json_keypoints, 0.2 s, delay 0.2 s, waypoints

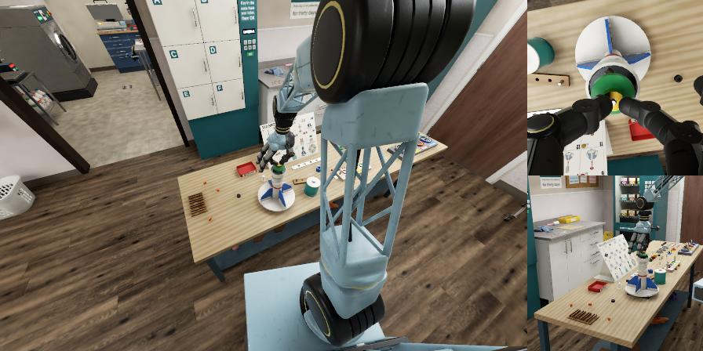R 625 29 296, 0 1 -100, -9 100 1, 6, tips 0 -15 172, 30 95 175, 0 14 175, -30 96 176. Base. Camera 17 192 876, 67 -10 -73, -14 -99 0
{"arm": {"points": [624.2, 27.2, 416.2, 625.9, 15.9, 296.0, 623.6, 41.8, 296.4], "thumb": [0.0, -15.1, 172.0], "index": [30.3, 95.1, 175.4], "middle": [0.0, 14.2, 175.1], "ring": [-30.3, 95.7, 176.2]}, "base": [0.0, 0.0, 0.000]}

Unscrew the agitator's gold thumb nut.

{"arm": {"points": [625.9, 23.7, 410.0, 629.8, 16.3, 289.9, 620.5, 34.0, 290.2], "thumb": [0.0, -5.3, 168.1], "index": [30.3, 94.9, 175.5], "middle": [0.0, -8.4, 164.2], "ring": [-30.3, 95.5, 176.4]}, "base": [-0.1, 0.0, 0.000]}
